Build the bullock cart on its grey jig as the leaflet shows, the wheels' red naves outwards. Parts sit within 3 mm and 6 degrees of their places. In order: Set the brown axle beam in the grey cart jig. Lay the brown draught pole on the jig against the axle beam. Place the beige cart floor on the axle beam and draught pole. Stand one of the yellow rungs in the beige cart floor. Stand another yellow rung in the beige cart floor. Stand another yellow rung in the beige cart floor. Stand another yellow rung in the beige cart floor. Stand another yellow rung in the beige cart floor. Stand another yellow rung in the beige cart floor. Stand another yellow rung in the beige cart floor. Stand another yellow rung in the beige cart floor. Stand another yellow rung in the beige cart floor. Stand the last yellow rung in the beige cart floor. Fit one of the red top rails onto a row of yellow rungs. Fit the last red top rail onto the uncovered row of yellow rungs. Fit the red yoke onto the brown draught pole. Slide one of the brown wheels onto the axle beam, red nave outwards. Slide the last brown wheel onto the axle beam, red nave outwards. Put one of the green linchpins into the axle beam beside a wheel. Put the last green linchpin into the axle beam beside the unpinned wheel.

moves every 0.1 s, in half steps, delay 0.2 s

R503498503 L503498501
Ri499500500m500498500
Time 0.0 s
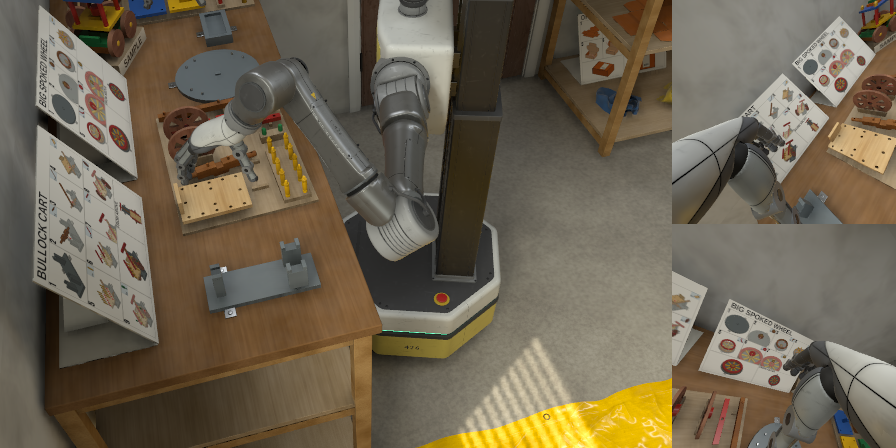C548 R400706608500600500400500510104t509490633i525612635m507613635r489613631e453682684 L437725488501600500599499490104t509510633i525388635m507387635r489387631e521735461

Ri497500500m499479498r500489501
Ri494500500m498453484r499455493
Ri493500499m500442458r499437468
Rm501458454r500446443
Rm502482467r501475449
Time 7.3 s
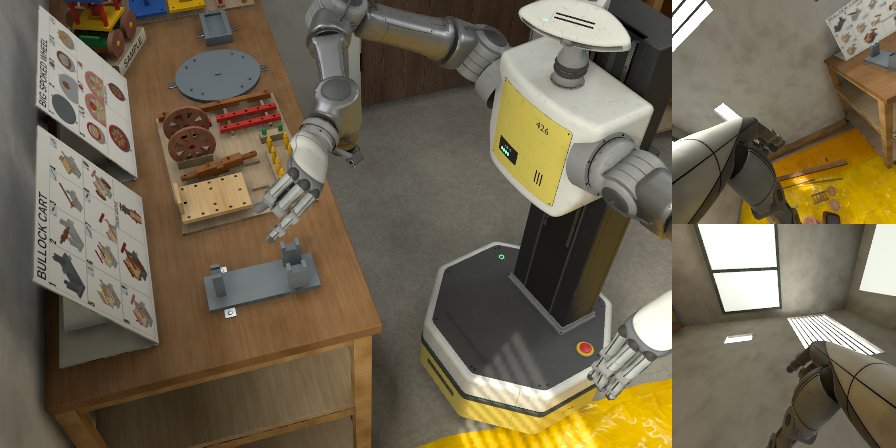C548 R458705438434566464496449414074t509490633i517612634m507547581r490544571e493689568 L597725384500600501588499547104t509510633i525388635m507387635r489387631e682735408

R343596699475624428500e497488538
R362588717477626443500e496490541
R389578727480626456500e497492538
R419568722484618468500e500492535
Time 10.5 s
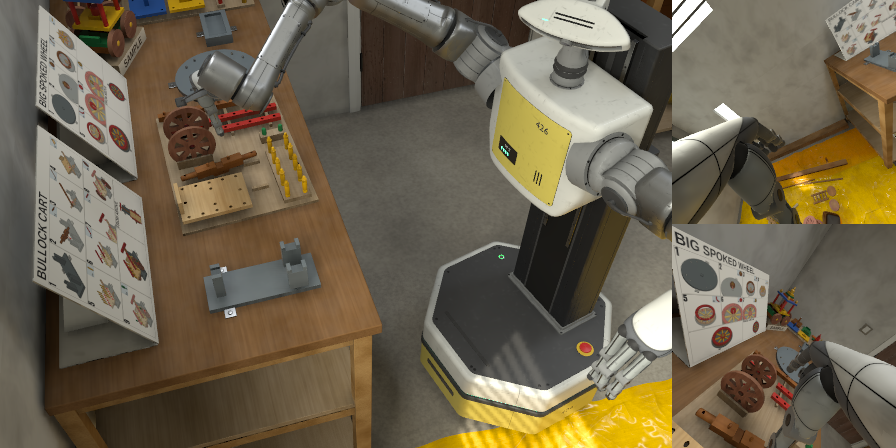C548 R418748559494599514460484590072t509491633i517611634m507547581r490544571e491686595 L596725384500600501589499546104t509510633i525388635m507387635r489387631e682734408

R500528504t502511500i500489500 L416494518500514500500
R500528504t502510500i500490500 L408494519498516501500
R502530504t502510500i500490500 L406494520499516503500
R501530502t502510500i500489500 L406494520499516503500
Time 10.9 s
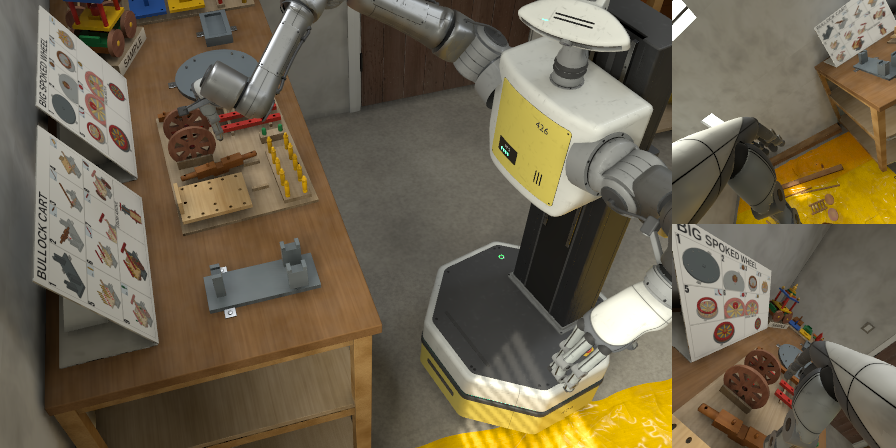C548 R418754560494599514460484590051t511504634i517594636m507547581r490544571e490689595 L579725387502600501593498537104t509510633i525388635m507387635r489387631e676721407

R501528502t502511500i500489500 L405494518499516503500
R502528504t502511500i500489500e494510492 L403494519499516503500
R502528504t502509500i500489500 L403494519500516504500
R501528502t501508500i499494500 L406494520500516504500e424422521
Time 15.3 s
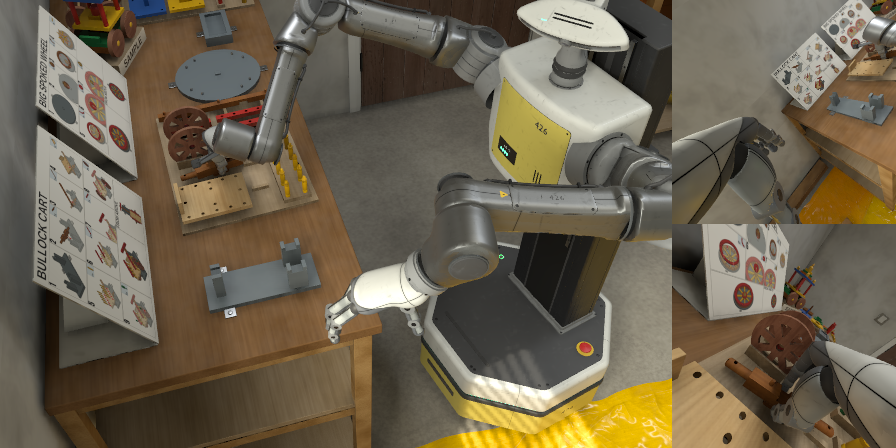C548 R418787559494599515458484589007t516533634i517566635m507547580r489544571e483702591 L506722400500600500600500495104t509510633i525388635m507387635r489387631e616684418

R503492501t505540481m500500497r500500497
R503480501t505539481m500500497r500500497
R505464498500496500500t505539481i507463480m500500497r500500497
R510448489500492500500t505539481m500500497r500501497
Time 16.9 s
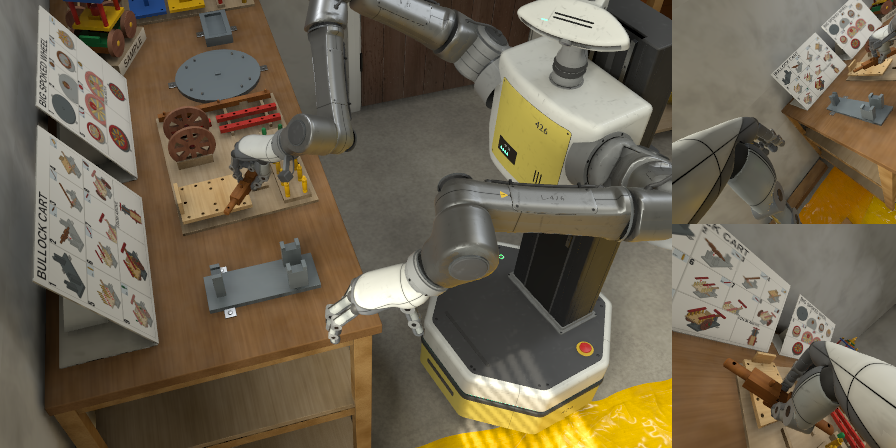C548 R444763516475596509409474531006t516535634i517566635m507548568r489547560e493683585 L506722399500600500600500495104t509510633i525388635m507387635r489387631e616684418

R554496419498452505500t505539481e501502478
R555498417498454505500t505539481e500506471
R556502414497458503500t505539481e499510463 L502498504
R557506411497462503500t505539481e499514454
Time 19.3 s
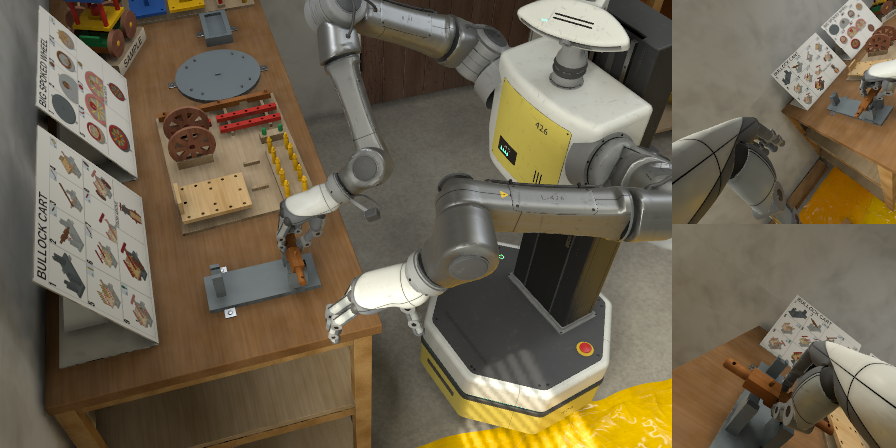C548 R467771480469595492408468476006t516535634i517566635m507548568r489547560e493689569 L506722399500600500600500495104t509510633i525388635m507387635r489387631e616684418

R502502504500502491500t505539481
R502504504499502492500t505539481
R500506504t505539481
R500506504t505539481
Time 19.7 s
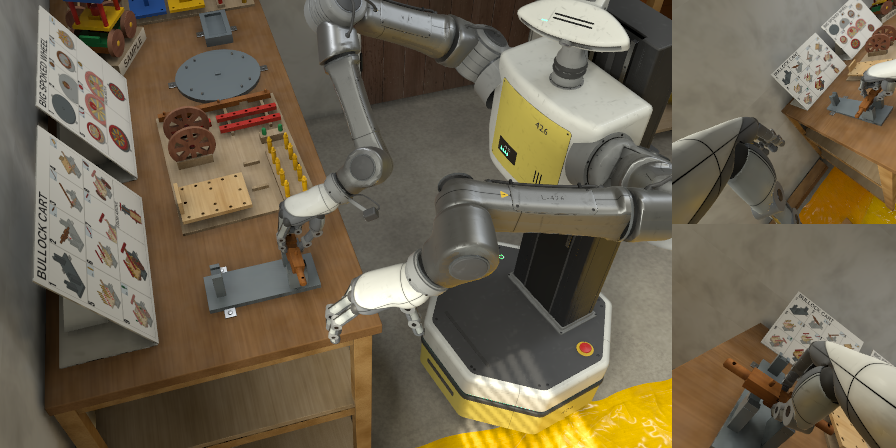C548 R467771480473596492407472477006t516535634i517566635m507548568r489547560e492689569 L506722399500600500600500495104t509510633i525388635m507387635r489387631e616684418

R502506504t505539481
R503502503t505539481
R505500502502500499500t505539481
R501500502504500489500t505539481
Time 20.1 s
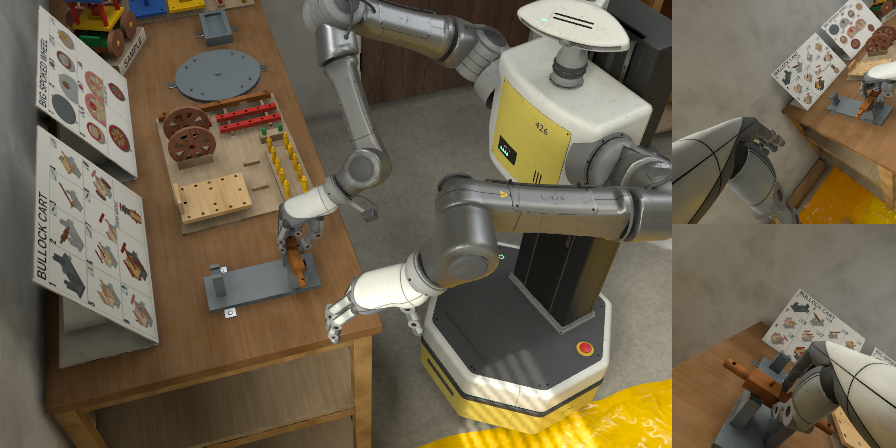C548 R467773480473596492407472477006t516535634i517566635m507548568r489547560e492690569 L506722399500600500600500495104t509510633i525388635m507387635r489387631e616684418

R496504502506500480500t505539481e501496502
R495506502505500478500t505539481
R496504500504500481500t505539481
R498506501501500488500t505539481
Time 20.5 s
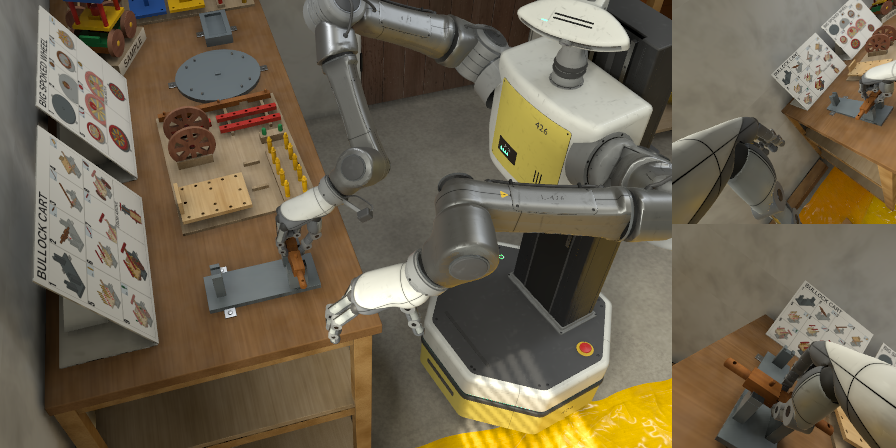C548 R467774480484599495404484477006t516535634i517566635m507548568r489547560e492689570 L506722399500600500600500495104t509510633i525388635m507387635r489387631e616683418

R499506503500500496500t505539481
Rt505539481
Rt505539481
Rt505539481
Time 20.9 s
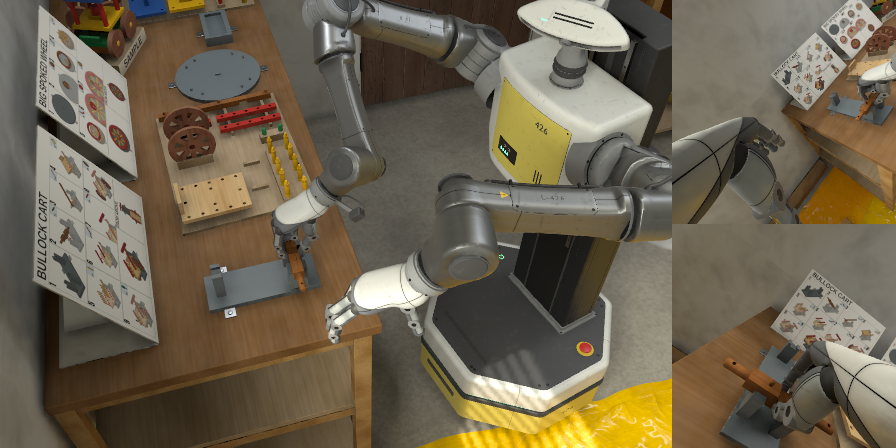C548 R467776480490599497403489476006t516535634i517566635m507548568r489547560e492690570 L506722399500600500600500495104t509510633i525388635m507387635r489387631e616684418

Rt505539481
Rt504530487i505471487
Rt501511497i501490497
Rt500499500i501500500
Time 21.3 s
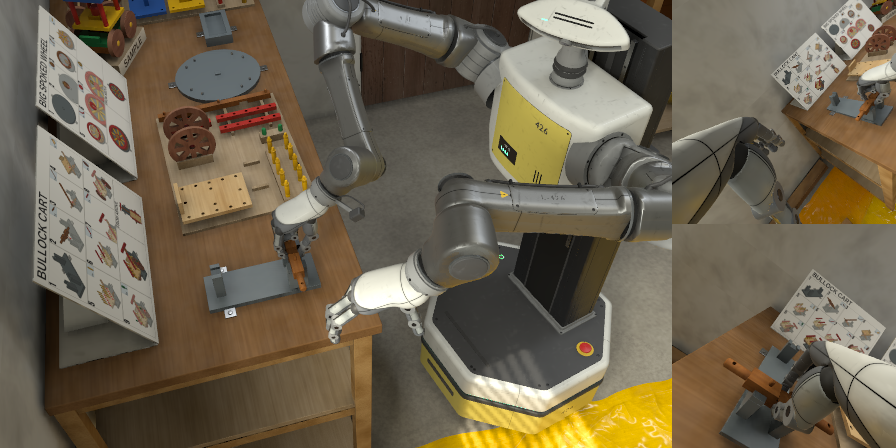C548 R467776480490599496403489476006t516535634i517566635m507548568r489547560e492690570 L506722399500600500600500495104t509510633i525388635m507387635r489387631e616684418

Ri501501500
hold
Rt500500499i500500499
Rt500498500i500502500
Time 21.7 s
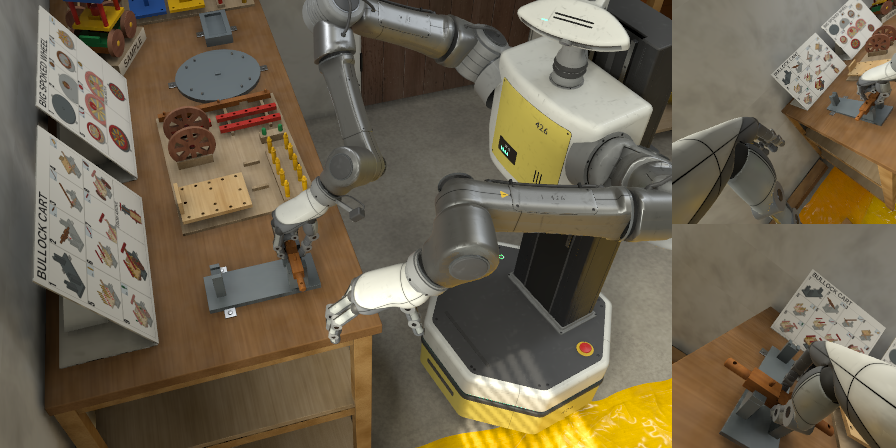C548 R467776480490599496403489476010t516533634i517569636m507548568r489547560e492690570 L506722399500600500600500495104t509510633i525388635m507387635r489387631e616684418

Rt499494500i499505500m500499504r500499503
Ri499505500m500499506r500499506
Rt500497500i499503500m500500506
R501496502t500501500i499500500m500500507r500499506
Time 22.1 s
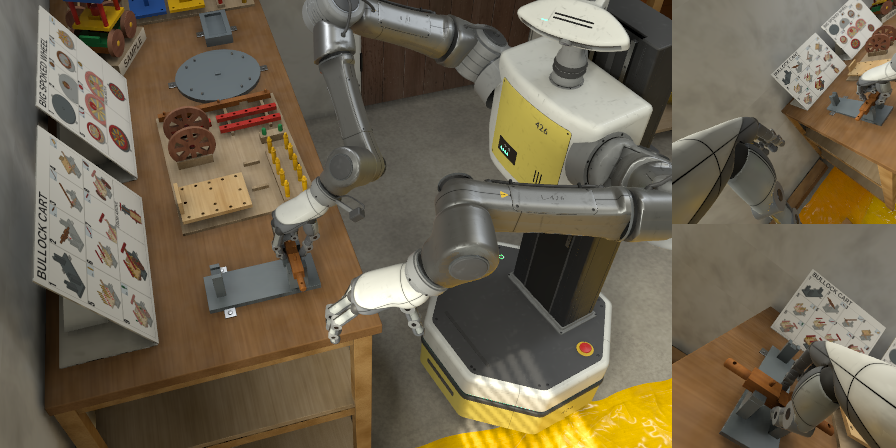C548 R467776480490599496403489476016t515528634i517573635m507547571r489546563e492690570 L506722399500600500600500495104t509510633i525388635m507387635r489387631e616684418

R501486502i500499500m500500506r500499505
R500472504m500499504r500498504
R497454512500504500500i500499500m499500502r500499503
R494442525500508500500m499500502e513468520
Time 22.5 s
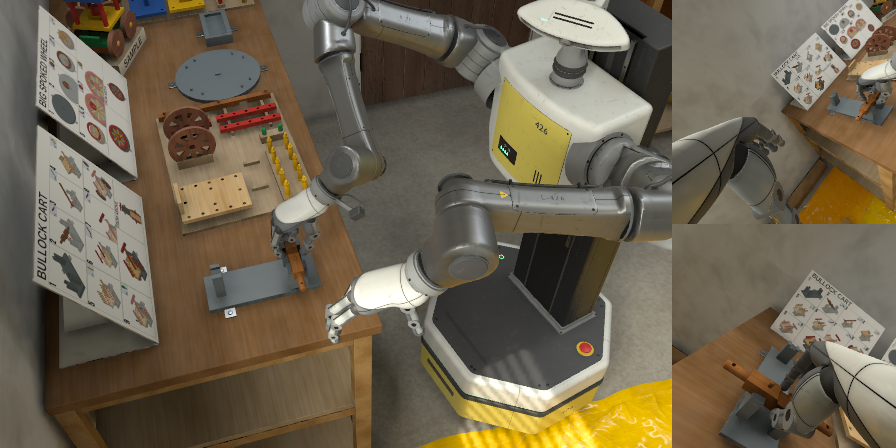C548 R467773480490599496403489476015t515529634i516573635m507547578r489544570e492689571 L506722399500600500600500495104t509510633i525388635m507387635r489387631e616684418

R482438554499514498500e514464542
R471440583501520497500m500500501e511466563
R462452602501524497500e507476574
R459466610501528497500e505484575
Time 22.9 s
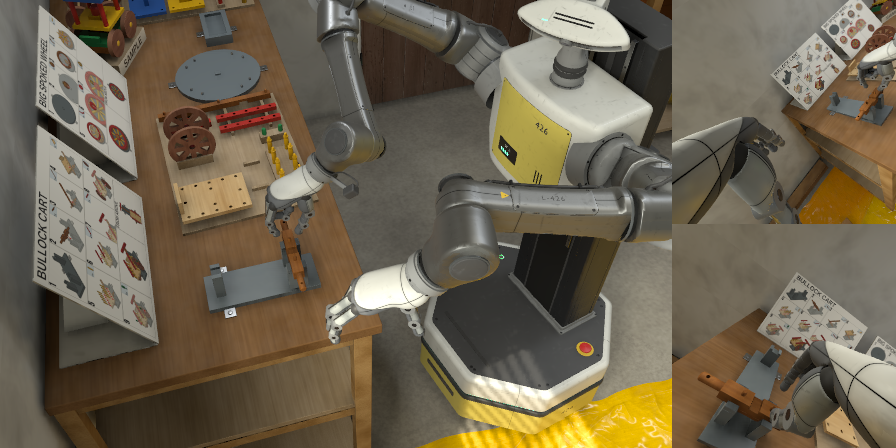C548 R463761490490599497402490486015t515529634i516573635m506547580r489544571e495681580 L506722399500600500600500495104t509510633i525388635m507387635r489387631e616684418

R457480611503530497500e503492571
R457486611503534497500e503496566
R459490610500536496500e503500562
R459494610500536496500e504504557
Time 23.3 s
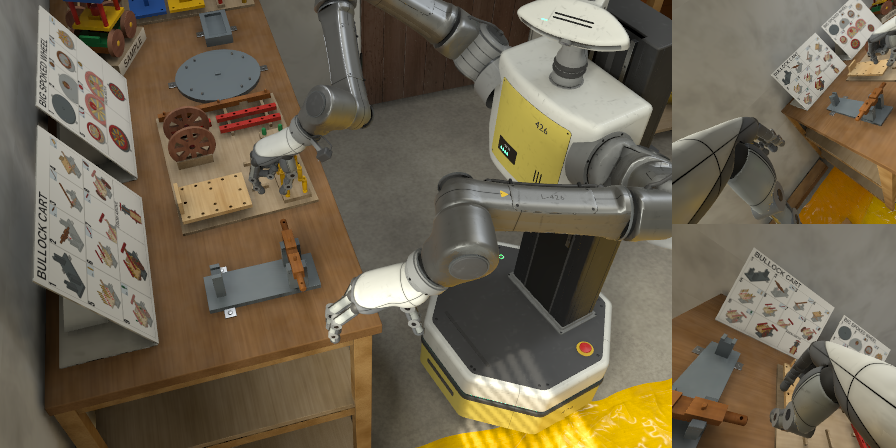C548 R454756513492600499401492507015t515529634i516573635m507547580r489544571e496678597 L506722400500600500600500495104t509510633i525388635m507387635r489387631e616684418

R459498610503538497500e504508553
R458502608503538497500e503510547
R459504606500538496500e502512545
R460506607500540496500e502512543
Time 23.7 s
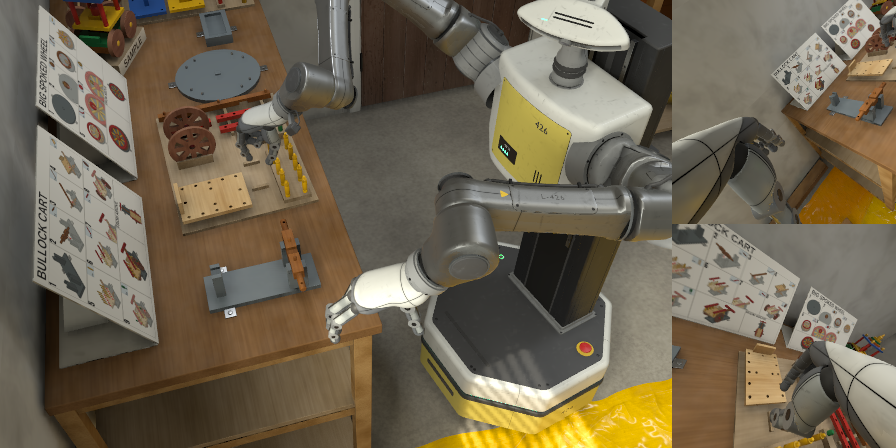C548 R446755535495600501406495533015t515529634i516573635m507547580r489544571e498680610 L506722400500600500600500495104t509510633i525388635m507387635r489387631e616684418

R460508607500540496500e501516541
R459508606499540498500e502516539
R459510606499540498500e501518537
R461512605498538496500
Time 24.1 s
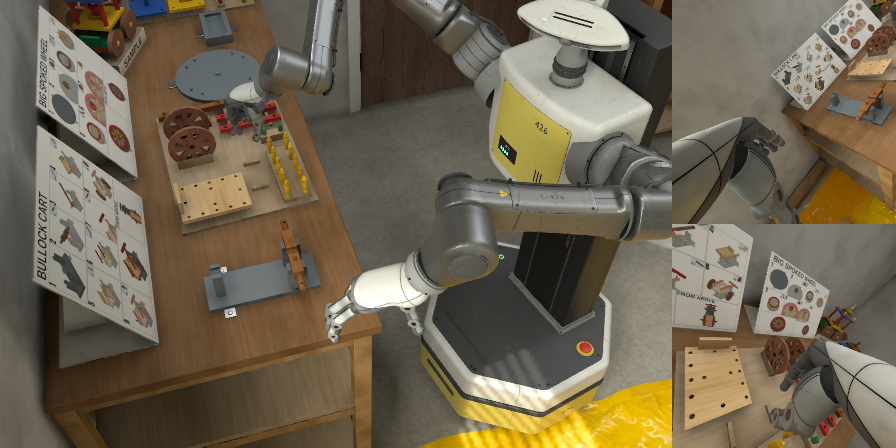C548 R437757558499600500419499559015t515529634i516573635m507547580r489544571e499682621 L506722400500600500600500495104t509510633i525388635m507387635r489387631e616684418

R462516607498536496500e495538542
R461518609499536498500e494540540
R461520609499536498500
R461522609499534498500
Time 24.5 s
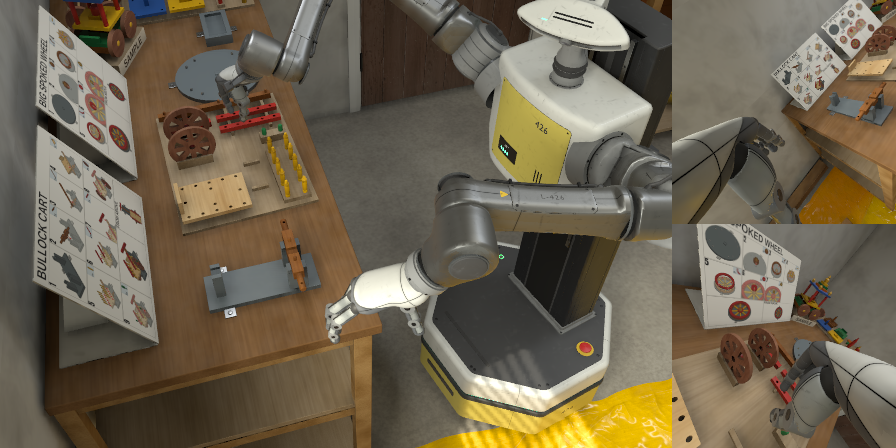C548 R429760580501600498438502578015t515529634i516573635m507547580r489544571e499689630 L506722400500600500600500495104t509510633i525388635m507387635r489387631e616684418

R461526609499532498500
R459530610500528500500
R462536607500524500500e492540521
R465540599498520501500
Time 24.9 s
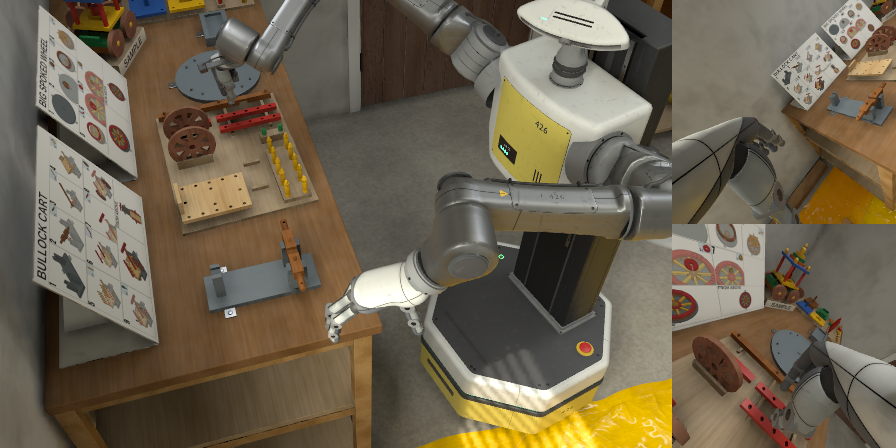C548 R420766603502600496458505591015t515529634i516573635m507547580r489544571e499695637 L506722400500600500600500495104t509510633i525388635m507387635r489387631e616683418

R475540572498516501500
R485536544501510502500
R495528518
R500520504
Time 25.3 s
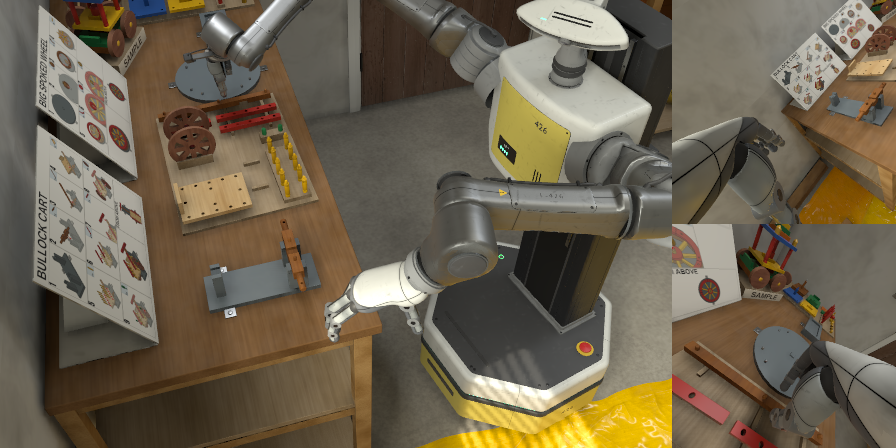C548 R414776620503600495470506595015t515529634i516573635m507547580r489544571e498701640 L506722400500600500600500495104t509510633i525388635m507387635r489387631e616684418

R502508499
hold
hold
hold
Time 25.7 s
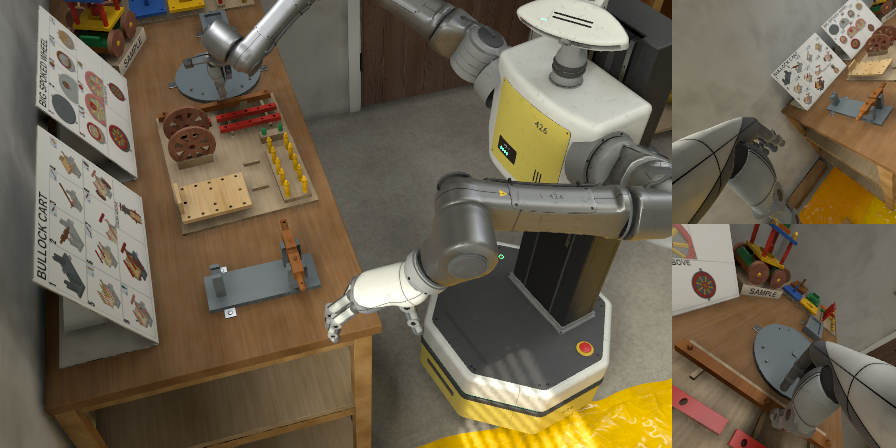C548 R414778620502600495469505595015t515529634i516573635m507547580r489544571e498703640 L506722400500600500600500495104t509510633i525388635m507387635r489387631e616684418

hold
R504496498
R505496496
hold
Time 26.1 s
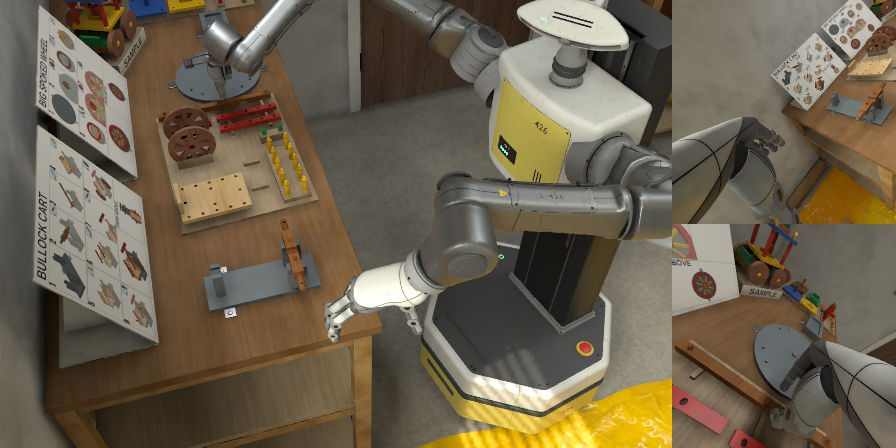C548 R414778620502600495469505595015t515529634i516573635m507547580r489544571e498703640 L506722400500600500600500495104t509510633i525388635m507387635r489387631e616684418

hold
hold
R503508501
R503518501
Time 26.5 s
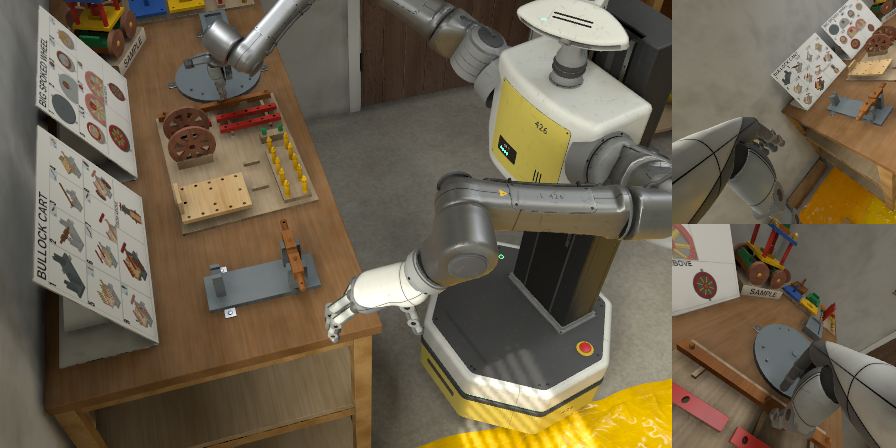C548 R414778619502600495469505595015t515529634i516573635m507547580r489544571e498703640 L506722400500600500600500495104t509510633i525388635m507387635r489387631e616684418

R502526499
R502528499501500502500
R503524501
R503518501
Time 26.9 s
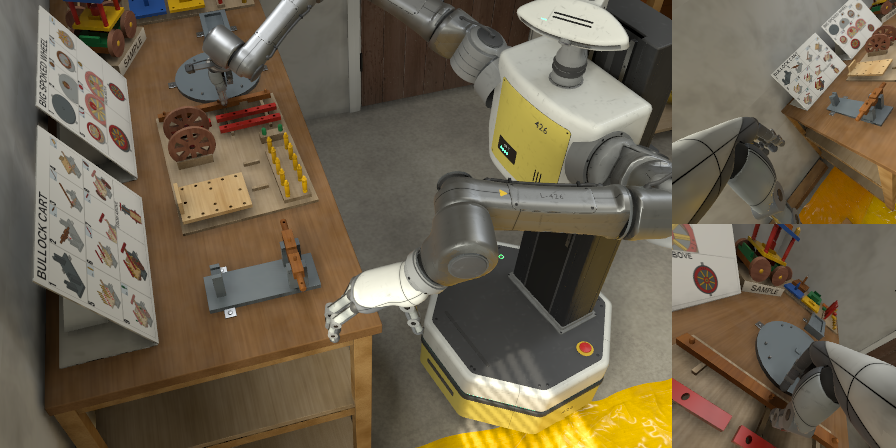C548 R414784619502600496469504595015t515529634i516573635m507547580r489544571e496704640 L506722400500600500600500495104t509510633i525388635m507387635r489387631e616684418

R502508499500500500500
hold
hold
hold
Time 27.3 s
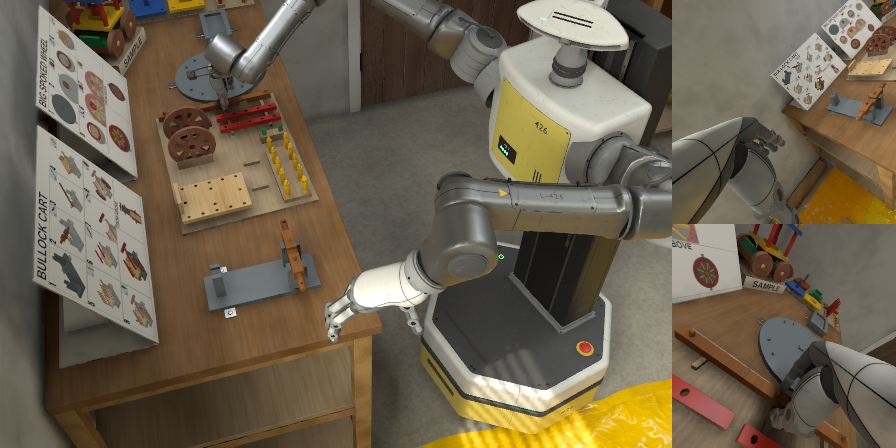C548 R414786619502600496469504595015t515529634i516573635m507547580r489544571e496705640 L506722400500600500600500495104t509510633i525388635m507387635r489387631e616684418

Rt501503500i500496500
Rt501505500i500495500
Ri500495500
Rt500504500i500495500
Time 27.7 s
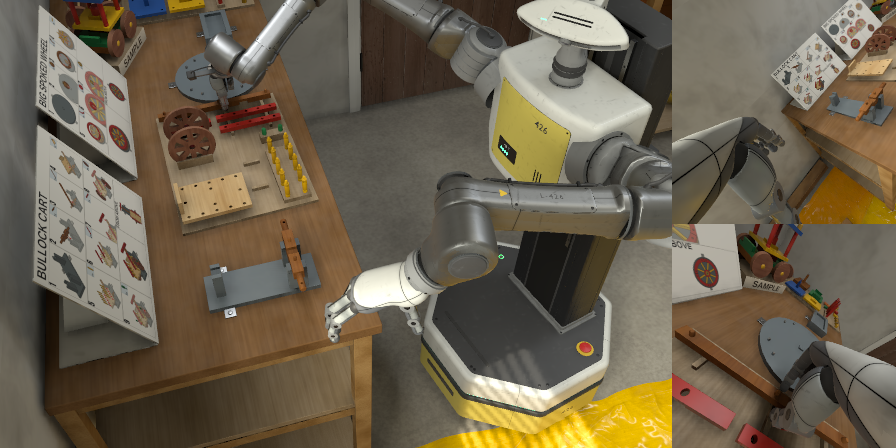C548 R414786619502600496469504595011t515531634i517570636m507547580r489544571e496705640 L506722400500600500600500495104t509510633i525388635m507387635r489387631e616684418

Rt500503500i500495500
Rt501503500i501494500
Rt501504500i501494500
Rt500506498i501492497
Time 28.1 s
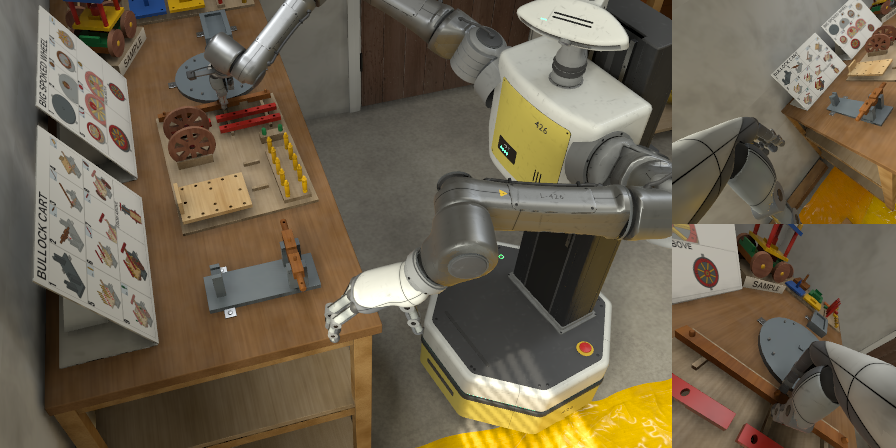C548 R414786619502600496469504595005t516535634i517565636m507547580r489544571e496705640 L506722400500600500600500495104t509510633i525388635m507387635r489387631e616684418

Rt502521492i504478491m500500497r500500497
Rt504535484i507466482
R502492499t505539481i507464480m500500496r500500497
R502484499t505538481i506463479m500500497r500500497e499492492
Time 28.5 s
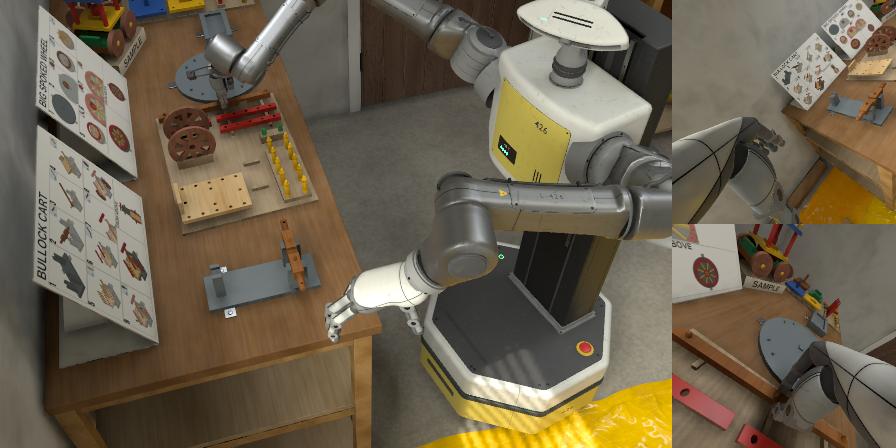C548 R414786619502600496469504595002t516537634i519563635m507547578r489544569e496705640 L506722400500600500600500495104t509510633i525388635m507387635r489387631e616684418

R503466501t505538481m500500497r500500497e501484493
R504444500t505537481m500500497r500500497
R505422491t505537482m500500497r500501497
R510404478t505537482m500500497r500501497
